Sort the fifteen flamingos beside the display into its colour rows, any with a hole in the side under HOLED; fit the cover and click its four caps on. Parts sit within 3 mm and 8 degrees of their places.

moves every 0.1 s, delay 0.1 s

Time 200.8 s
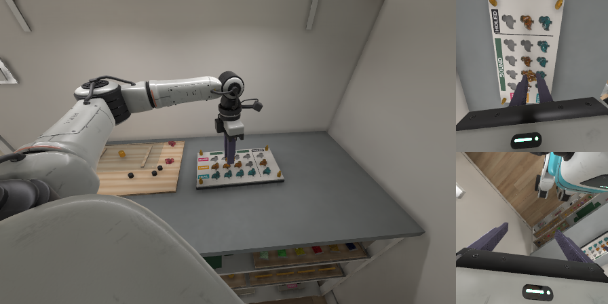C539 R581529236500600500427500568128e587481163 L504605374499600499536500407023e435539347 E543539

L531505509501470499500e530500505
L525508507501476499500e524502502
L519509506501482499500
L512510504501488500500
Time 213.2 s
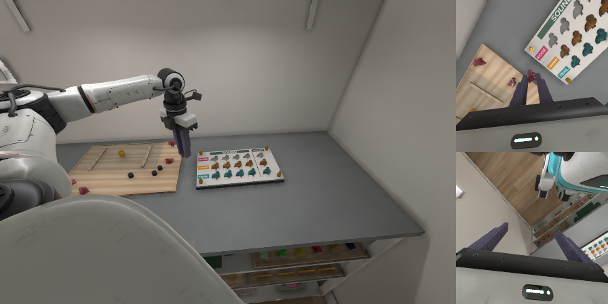C539 R581529236500600500427500568128e587481163 L463605382499600500581500441023e404539332 E543539

L547505511e536499523
L538508509
L528509506501500500500
L519510504
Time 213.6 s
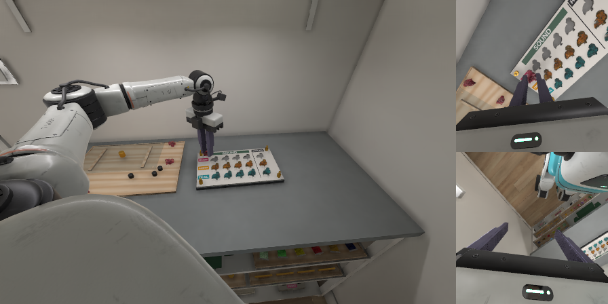C539 R581529236500600500427500568128e587482163 L482608386500600499581500442023e420540342 E543539

L512509503
L506506502
L503503501
hold
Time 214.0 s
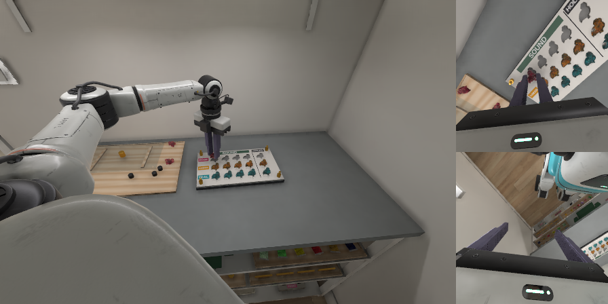C539 R581529236500600500427500568128e587482163 L487611387499600500581500442023e426541344 E543539

hold
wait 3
L500503500500499500500
L500506499
L500508499
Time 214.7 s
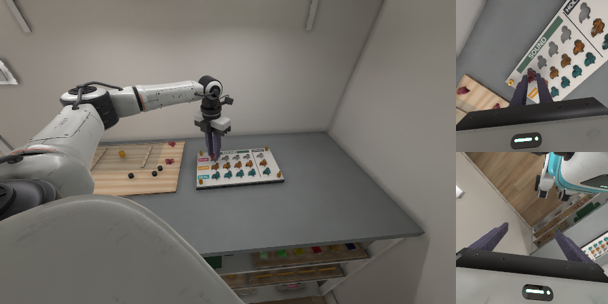C539 R581529236500600500427500568128e587482163 L487612387500600500582500442023e426542344 E543539

L500507500
L500506500
L500505500
L500504500
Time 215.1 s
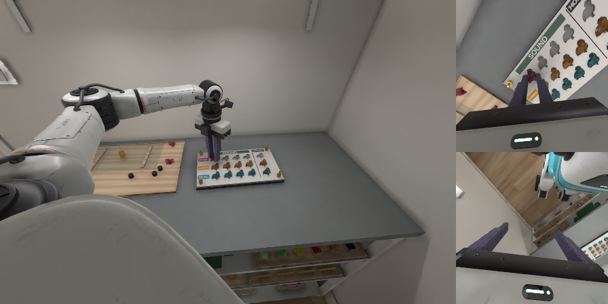C539 R581529236500600500427500568128e587482163 L487615387500600500582500442023e426543344 E543539

L500504500
hold
hold
L500500500500500500510
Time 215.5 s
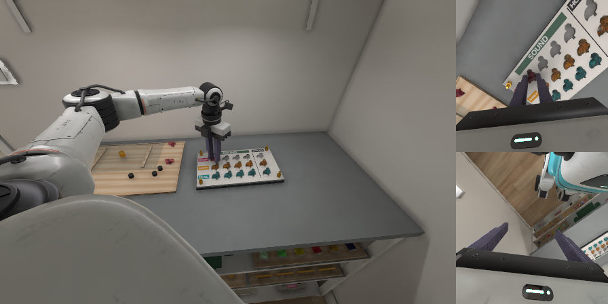C539 R581529236500600500427500568128e587482163 L487616387500600500582500442023e426543344 E543539

L500500500500500500506
hold
hold
hold
hold
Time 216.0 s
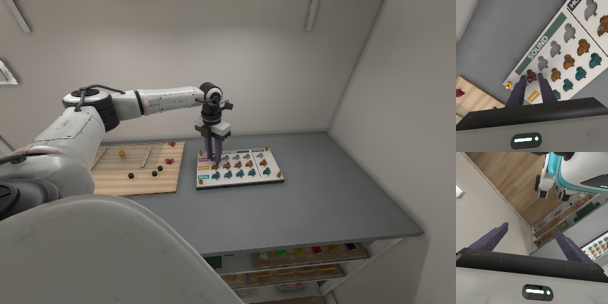C539 R581529236500600500427500568128e587482163 L487616387500600500582500442033e426543344 E543539

hold
L500495500
L499488500
L495484499
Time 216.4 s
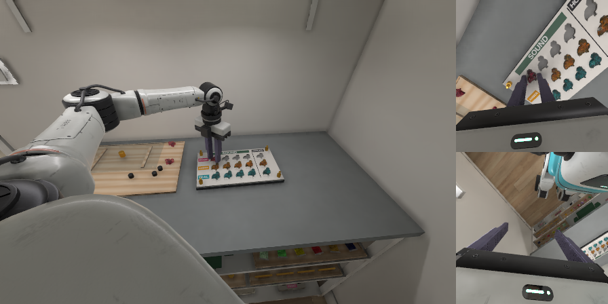C539 R581529236500600500427500568128e587482163 L487616387500600500582500442029e426543344 E543539

L490483497500501500505
L480484495500503500500
L470486493500505500500
L459490491500507500500
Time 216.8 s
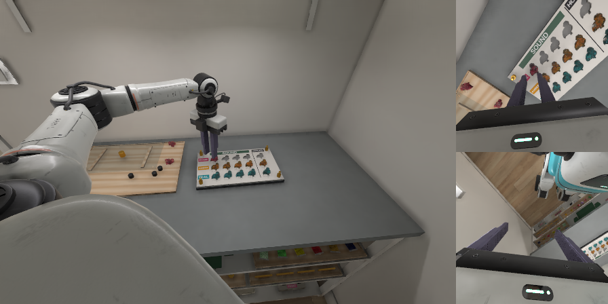C539 R581529236500600500427500568128e587482163 L482609386500600500580500441034e421541342 E543539

L452494489500508500500
L446497487500508500500
L443499487499509500500
L442500486499509500500
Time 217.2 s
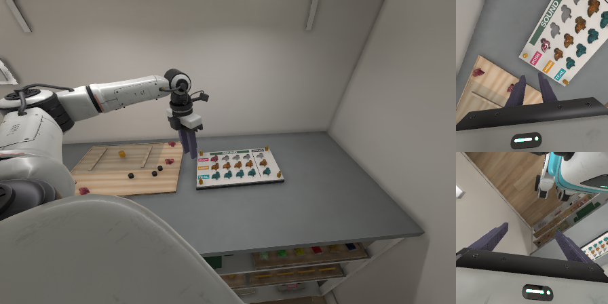C539 R581529236500600500427500568128e587482163 L462605381500600501573501432034e404539332 E543539

L442500486499509500500e466500464
L442500486500509500500e470502463
L442500487500509501500e474502464
L442500487499509501500e479500464
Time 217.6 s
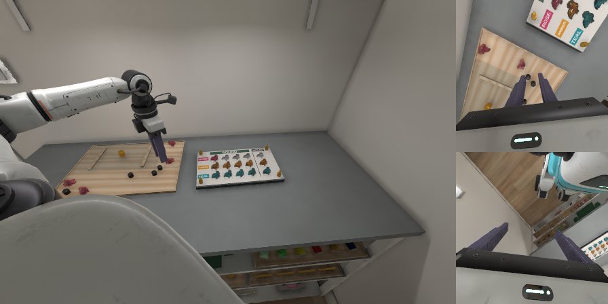C539 R581528236500600500427500568128e587481163 L436604375501600501563500422034e389538316 E543539

L442501486499509500500e482499465
L442500486500509500500e485499466
L442500487500509501500e488500470
L442500487500509501500e491500473
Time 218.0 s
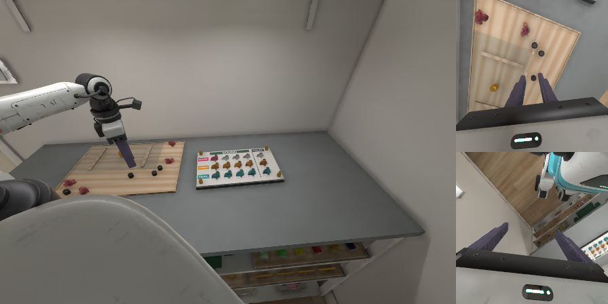C539 R581529236500600500427500568128e587481163 L411605369501600501552500415034e381538300 E543539

L442500487500509501500e493499475
L442500487500509501500e494500479
L443500487500509500500e497500483
L447504488500509500500e497501487
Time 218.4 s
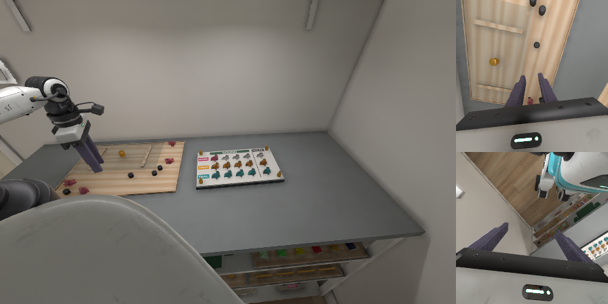C539 R581529236500600500427500568128e587482163 L385605364500600500540500408034e378539288 E543539

L453507489500508501500
L462511491500506501500
L471515493500505501500
L481515496500503501500
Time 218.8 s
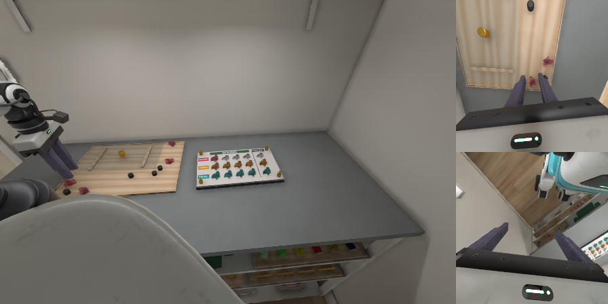C539 R581529236500600500427500568128e587482163 L365608358501600500529500404034e377539284 E543539

L488513497500502501500
L493509499
L496505500
L499502500
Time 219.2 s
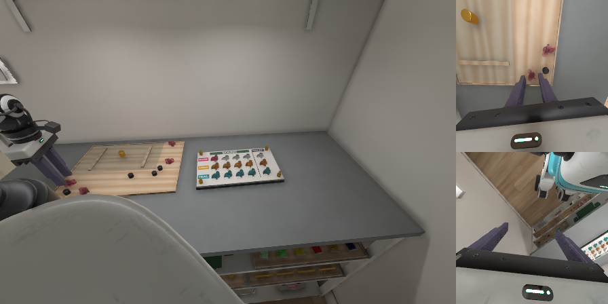C539 R581529236500600500427500568128e587482163 L358614357500600500526500403034e377540284 E543539

hold
hold
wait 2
L500503500
L500506501499499500500
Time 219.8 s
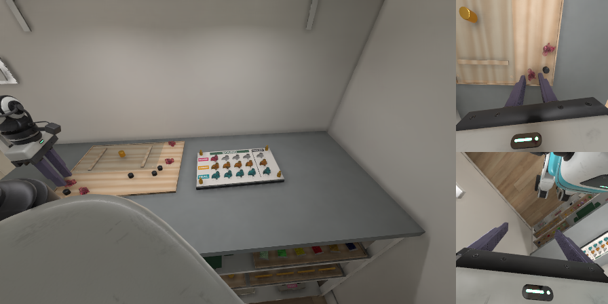C539 R581529236500600500427500568128e587481163 L358614357500600500526500403034e377540284 E543539

L500508501
L500508500500500500500
L500506500
L500503500e500506500
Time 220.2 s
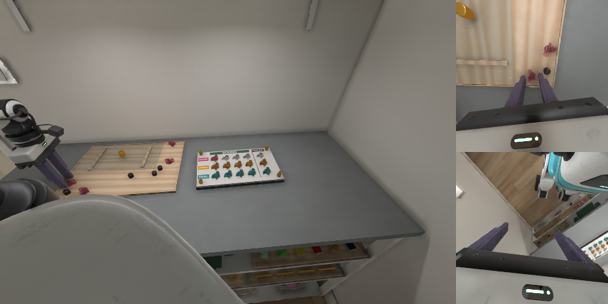C539 R581529236500600500427500568128e587481163 L358617357500600500526500404034e377541285 E543539

Le500504499
hold
hold
L500500500500500500466
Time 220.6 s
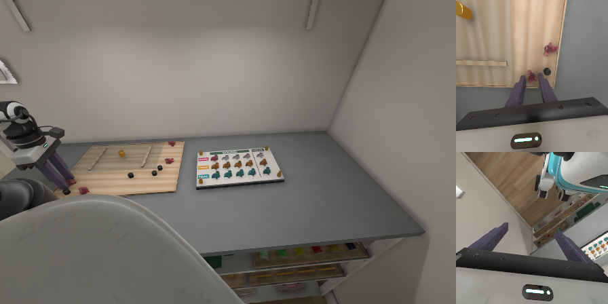C539 R581529236500600500427500568128e587481163 L358618357500600500526500403034e377542285 E543539

hold
hold
hold
hold
hold
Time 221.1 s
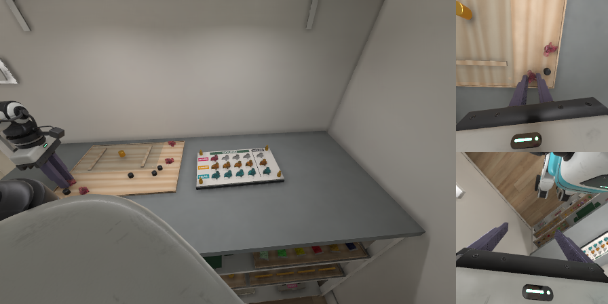C539 R581529236500600500427500568128e587481163 L358618357500600500526500403023e377542285 E543539

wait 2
L500497500
L500493500
L500488500
L501484500
L506482501500499500500
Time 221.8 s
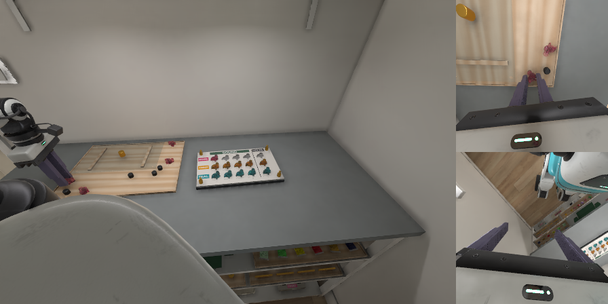C539 R581529236500600500427500568128e587481163 L358615357500600500526500403023e377541285 E543539

L512483502500498500500
L522486505500497500500
L532488508500496500500e500500503
L544491510500494500500
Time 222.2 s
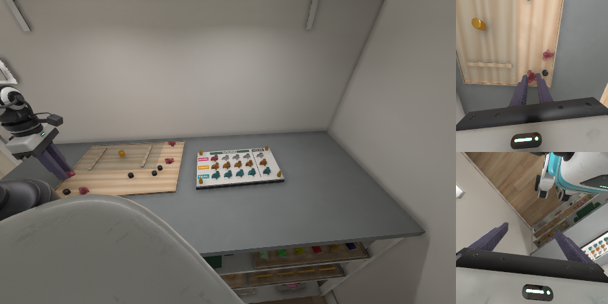C539 R581529236500600500427500568128e587481164 L364608358500600500529500404023e377538284 E543539

L553494512500492499500
L559497513499492499500
L563499514499491499500e505502523
L563501514500491500500e507504526
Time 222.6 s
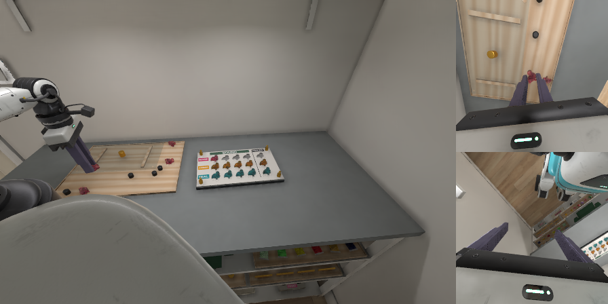C539 R581529236500600500427500568128e587481163 L386605363500600500539500408023e378537289 E543539

L563500515501491500500e509502529
L563500514500491499500e512500532
L564500514500491499500e515501536
L564500514500491499500
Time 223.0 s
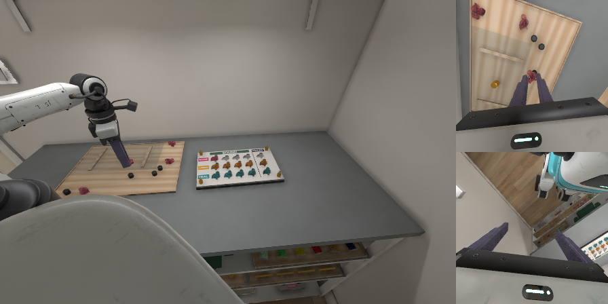C539 R581529236500600500427500568128e587481163 L413605370499600500551500414023e382538302 E543539

L563500515500491499500
L563500514500491499500
L563500514501491500500
L563500515501491500500
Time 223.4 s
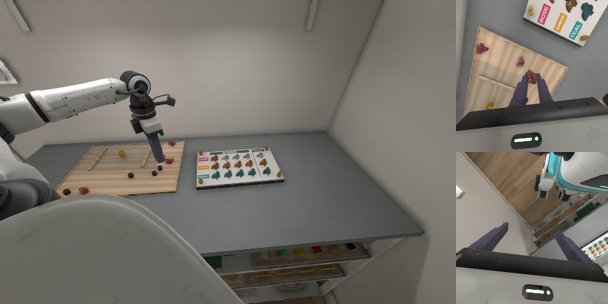C539 R581529236500600500427500568128e587481163 L441605376500600499562499421023e392539320 E543539

L563500515500491499500
L562500515500491499500
L562500514501491500500
L558502513501492500500e545499526
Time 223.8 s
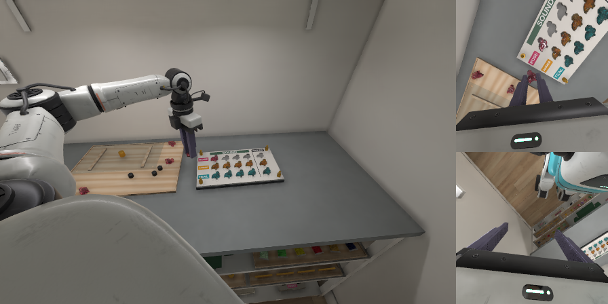C539 R581529236500600500427500568128e587481163 L469605382500600499572499431023e410540336 E543539

L551505512501493500500
L541507510501494499500
L531510507501496499500
L521510505501497499500
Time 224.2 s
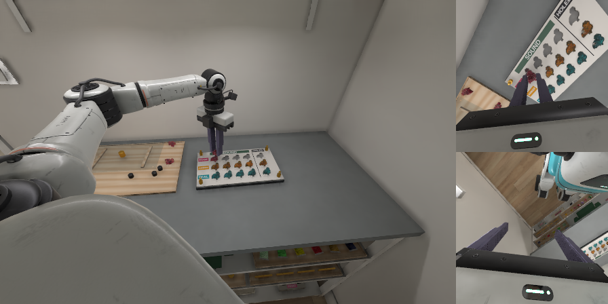C539 R581529236500600500427500568128e587482163 L491607387499600499579500439023e429540346 E543539

L513509503
L507506502500499500500
L503503501
hold
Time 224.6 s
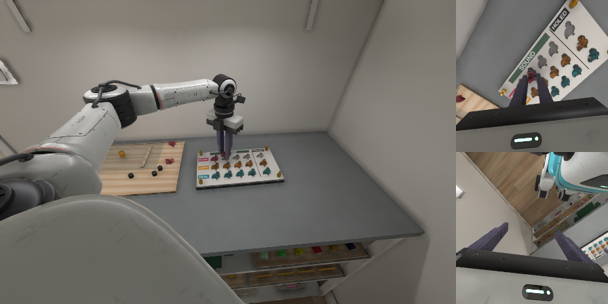C539 R581529236500600500427500568128e587482163 L498611389500600500581500442023e436542347 E543539

hold
L500500500
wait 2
L500503499
L500506499501500500500
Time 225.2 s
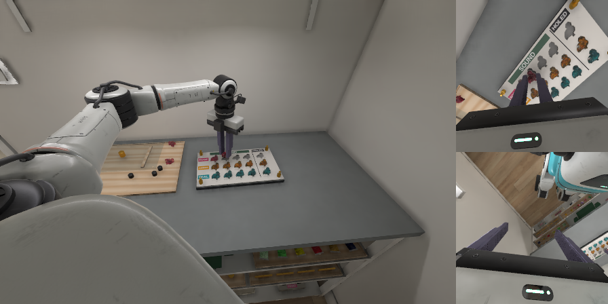C539 R581529236500600500427500568128e587482163 L498611389500600500581500442023e436542347 E543539

L499508499
L499508500
L500507500
L500505500
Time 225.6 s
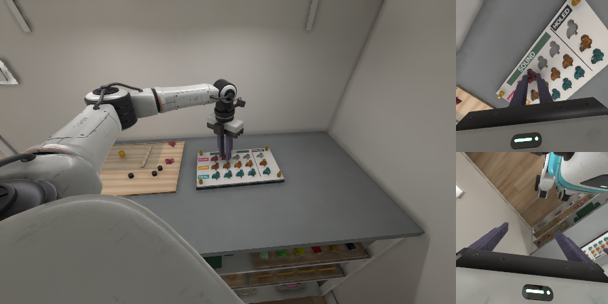C539 R581529236500600500427500568128e587482163 L498615389500600500581500442023e435543347 E543539

L500504500
L500503500
hold
hold
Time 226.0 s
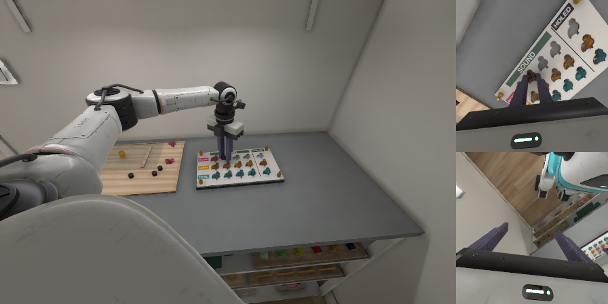C539 R581529236500600500427500568128e587482163 L498616389500600501581500442023e436544347 E543539

L500501500500500500510
L500501500500500500506
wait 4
L500497500
L500491500
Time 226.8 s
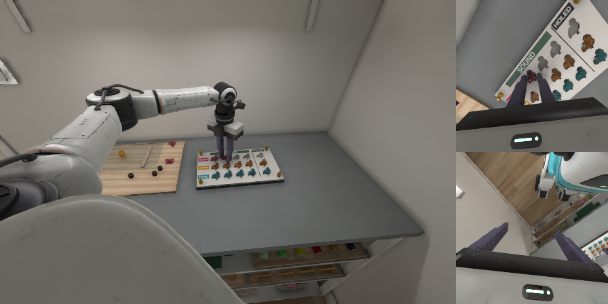C539 R581529236500600500427500568128e587482163 L498616389500600500581500442029e436544347 E543539

L497485500
L493481501499498501500
L485481501498494501504
L475483502497491502500
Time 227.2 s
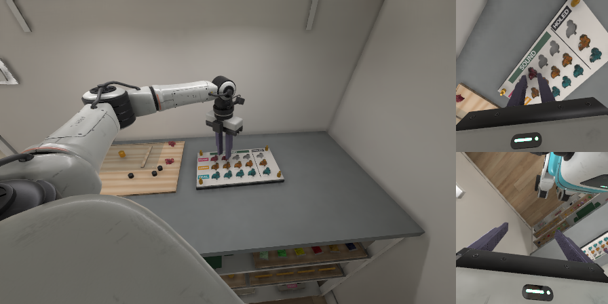C539 R581529236500600500427500568128e587482163 L497611389499600500582500443029e435542347 E543539

L464487502495487503500
L454491503494484503500
L450495503494482502500
L451497503494482502500
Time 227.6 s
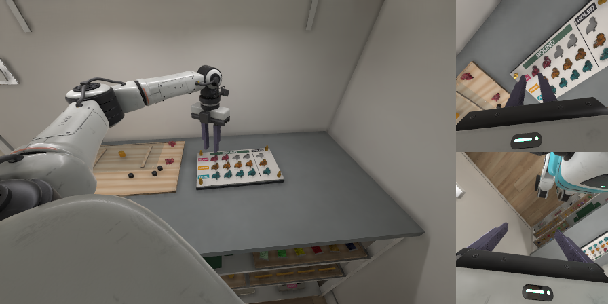C539 R581529236500600500427500568128e587482163 L482605390497600493591500459033e427540345 E543539

L458499502494485502500
L467500501495488502500
L476500501497491502500
L484500501498495501500
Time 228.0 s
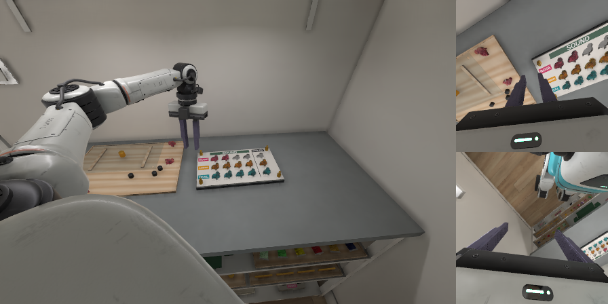C539 R581529236500600500427500568128e587482163 L463604391497599484598500482033e420540342 E543539

L491500501499497500500
L495501501499498500500
hold
hold
